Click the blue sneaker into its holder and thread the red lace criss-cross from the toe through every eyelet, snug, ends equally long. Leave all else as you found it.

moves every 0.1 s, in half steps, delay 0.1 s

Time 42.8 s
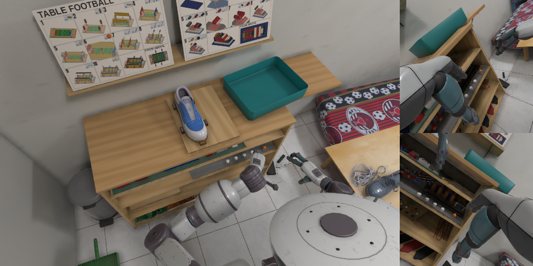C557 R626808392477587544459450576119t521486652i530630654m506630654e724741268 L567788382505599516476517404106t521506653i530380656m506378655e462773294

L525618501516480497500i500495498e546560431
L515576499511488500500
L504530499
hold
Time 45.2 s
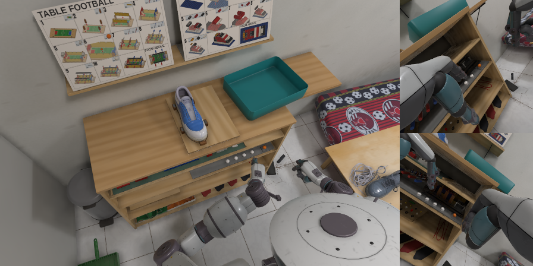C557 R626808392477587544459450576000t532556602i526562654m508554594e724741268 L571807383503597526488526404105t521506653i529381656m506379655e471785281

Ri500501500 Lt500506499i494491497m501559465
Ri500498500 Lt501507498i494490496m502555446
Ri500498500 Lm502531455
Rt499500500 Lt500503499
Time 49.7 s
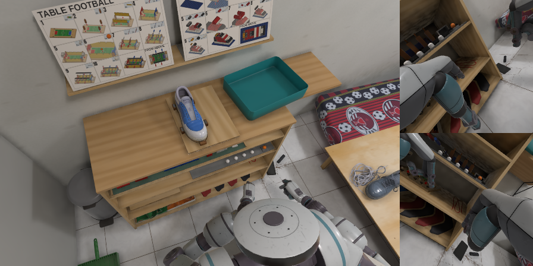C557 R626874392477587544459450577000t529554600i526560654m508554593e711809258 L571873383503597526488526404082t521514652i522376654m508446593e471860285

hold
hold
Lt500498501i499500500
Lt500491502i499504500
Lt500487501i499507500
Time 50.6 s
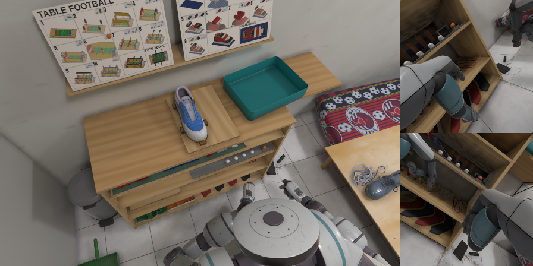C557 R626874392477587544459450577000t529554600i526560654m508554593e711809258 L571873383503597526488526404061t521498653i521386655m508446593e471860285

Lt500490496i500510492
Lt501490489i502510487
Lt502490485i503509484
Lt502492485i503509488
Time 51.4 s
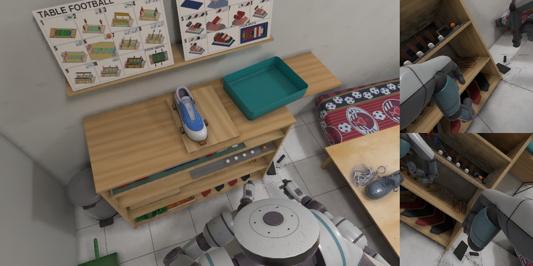C557 R626874392477587544459450577000t529554600i526560654m508554593e711809258 L571873383503597526488526404025t524475634i525414635m508446593e471860285

Lt500493500i500505500
Lt500494500i500505500
Lt500493500
Lt500502499i500503499
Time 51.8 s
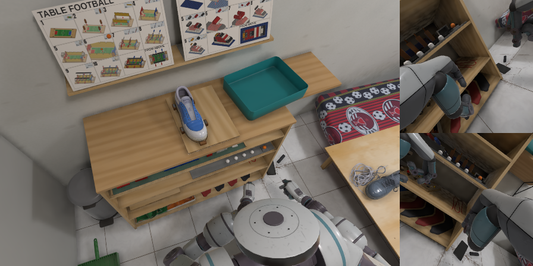C557 R626874392477587544459450577000t529554600i526560654m508554593e711809258 L571873383503597526488526404011t524465633i526422636m508446593e471860285

Lt501496497i502509496m500500497
Lt500501500i500500499m501500500
Lt500498501i500498501m500500501
Lt500498501
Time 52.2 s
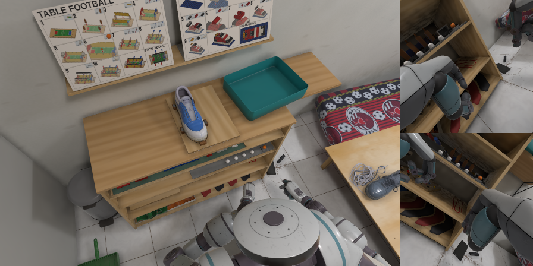C557 R626874392477587544459450577000t529554600i526560654m508554593e711809258 L571873383503597526488526404004t524462632i527429633m508446591e471860285

Lt500496499i500503499m500500499
Lt501490496i502510496m500500496
Lt500499500i500499500m500500501
Lm500500502
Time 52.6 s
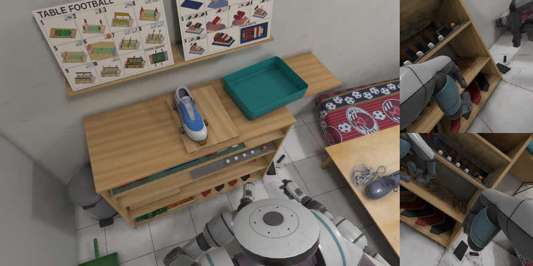C557 R626874392477587544459450577000t529554600i526560654m508554593e711809258 L571873383503597526488526404000t525458632i527429633m509446591e471860285

hold
R481508517e493524521
R453522543502502501500e479560548
R433532563e467584569
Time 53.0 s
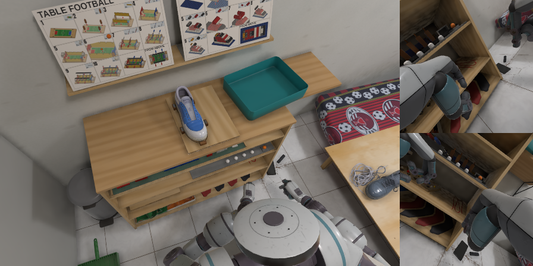C557 R624875393477587544459450577000t529554600i526560654m508554593e710810259 L571873383503597526488526404003t524459633i527425635m509446593e471860285

R429536568e458588574
R429534568e456582576
R427532567e454576575
R429532568e450570574
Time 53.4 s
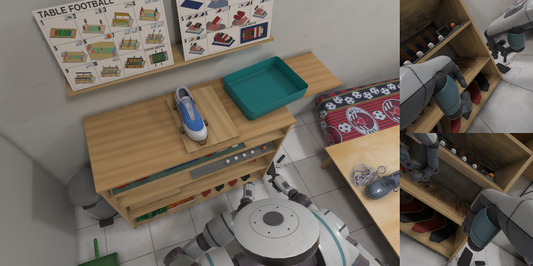C557 R610882407477586545460450577000t529554600i526560654m508554593e702828274 L571873383503597526488526404003t524459633i527425635m509446593e471860285

R431532567
R440526566
R451516565
R461508567
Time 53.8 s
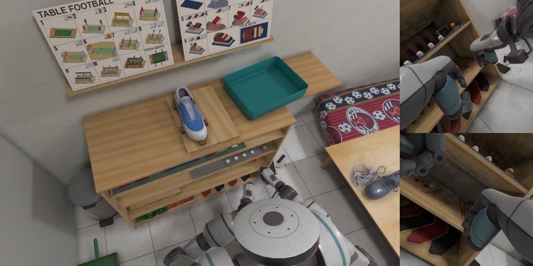C557 R596888421477586545460450577000t529554600i526560654m508554593e691842289 L571873383503597526488526404003t524459633i527425635m509446593e471860285

R467504569
R469502570
R467502567
R467502567
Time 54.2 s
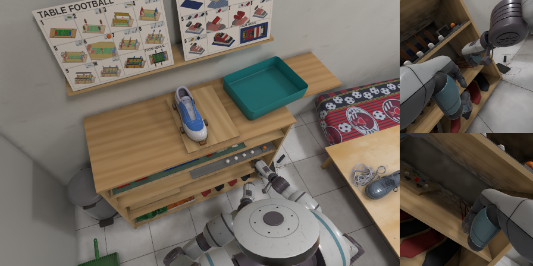C557 R588890435477587545460450577000t529554600i526560654m508554593e685847304 L571873383503597526488526404003t524459633i527425635m509446593e471860285

R468504565
R475506551
R487510529
R495512513
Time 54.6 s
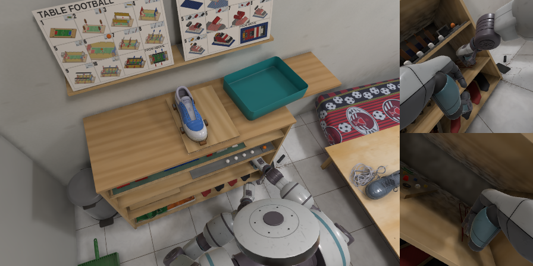C557 R582891449477587545460450577000t529554600i526560654m508554593e678850317 L571873383503597526488526404003t524459633i527425635m509446593e471860285

R497512508
R495512509
R495512509
R498508506
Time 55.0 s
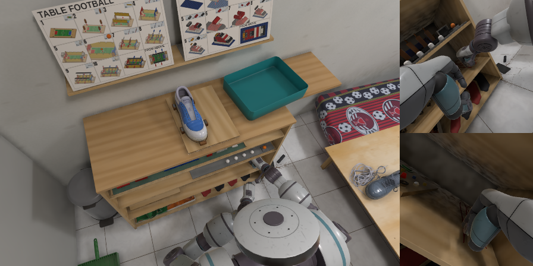C557 R581893451477586545460450577000t529554600i526560654m508554593e676851319 L571873383503597526488526404003t524459633i527425635m509446593e471860285

R499504502
R500502500
hold
hold
R500504500
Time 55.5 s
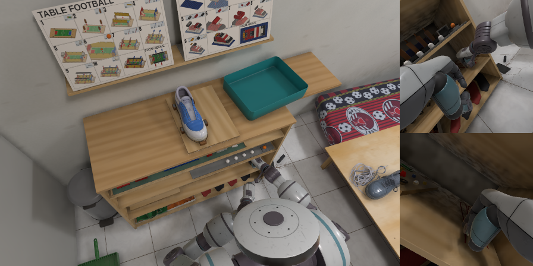C557 R580894452477586545460450577000t529554600i526560654m508554593e675851319 L571873383503597526488526404003t524459633i527425635m509446593e471860285

R500508500
R500512500
R500512500
R500510500
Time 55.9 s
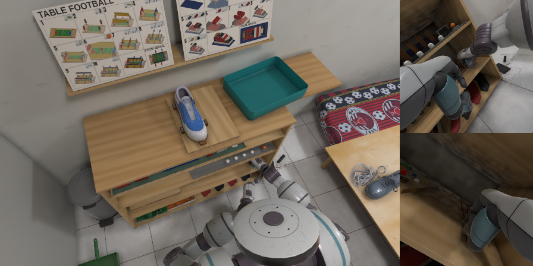C557 R580896452477586545460450577000t529554600i526560654m508554593e675852319 L571873383503597526488526404003t524459633i527425635m509446593e471860285

hold
hold
R502496501
R506490502i500499500
R513492507
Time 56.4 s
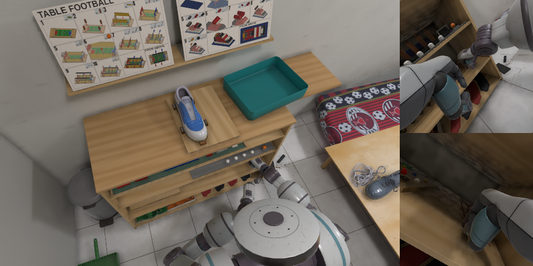C557 R581896452477586545460450577000t529554600i526560654m508554593e675852319 L571873383503597526488526404003t524459633i527425635m509446593e471860285

R519496511
R517502512
R512506508
R507510505
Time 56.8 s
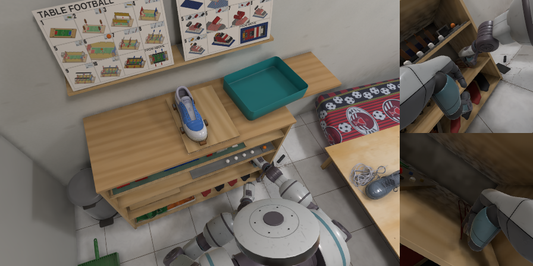C557 R584895454477586545460450577000t529555600i526559654m508554593e677850320 L571873383503597526488526404003t524459633i527425635m509446593e471860285

R502512501
R496508494
R495508485i500499500
R495506477
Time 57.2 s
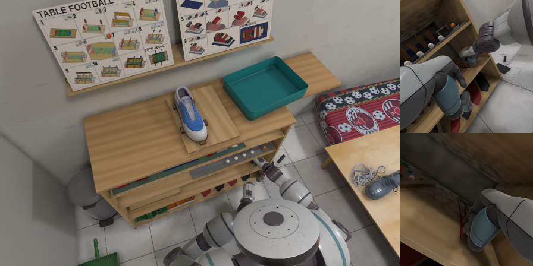C557 R584897454477586545460449576000t529555600i526560654m508554593e677850320 L571873383503597526488526404003t524459633i527425635m509446593e471860285

R498506470
R502506465
R508506460
R509506458i501496499
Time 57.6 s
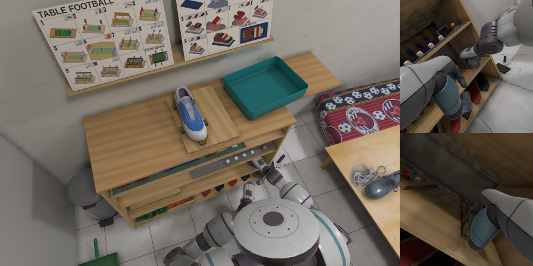C557 R584897448477586545460449576000t529555600i525562654m508554593e677851315 L571873383503597526488526404003t524459633i527425635m509446593e471860285

R509506457
R511506457i501495498
R511506457e515494463
R509506458i501495498
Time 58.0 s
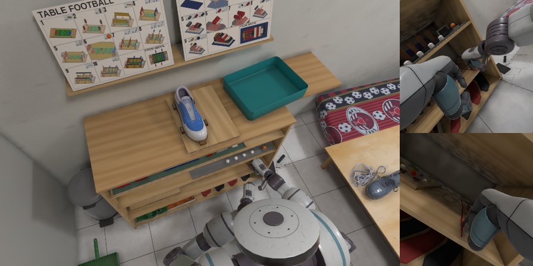C557 R586897440477586545460449576000t529555600i526561654m508554593e679851307 L571873383503597526488526404003t524459633i527425635m509446593e471860285

R510504461i500497499
R508490473i500498499
R508474484498498499500i500497499
R528464476496490499500i501496499
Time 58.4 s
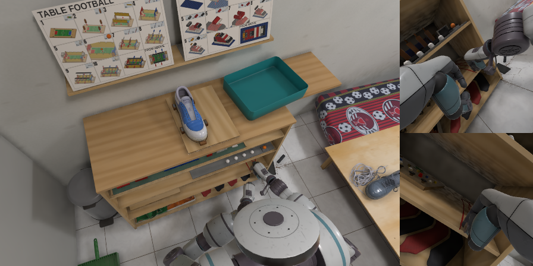C557 R588896433477586545460450577000t529555600i526560653m508554593e682849300 L571873383503597526488526404003t524459633i527425635m509446593e471860285

R553466458495482496500i500499500
R568470446493476495500i500501500
R572472443491476495500
R572472441492476493500
